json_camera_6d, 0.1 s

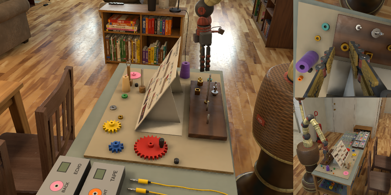R 279 -159 1392, 9 85 52, 10 52 -85, 36. Base. Camera 751, 0 -85 -53
{"arm": {"position": [0.279, -0.159, 1.392], "rotation": [0.991, -0.130, 0.036, 0.099, 0.517, -0.850], "gripper": 0.036}, "base": [0.000, 0.000, 0.000]}

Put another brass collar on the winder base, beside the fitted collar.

{"arm": {"position": [0.285, -0.151, 1.461], "rotation": [0.996, -0.072, 0.048, 0.079, 0.532, -0.843], "gripper": 0.036}, "base": [0.000, 0.000, 0.000]}
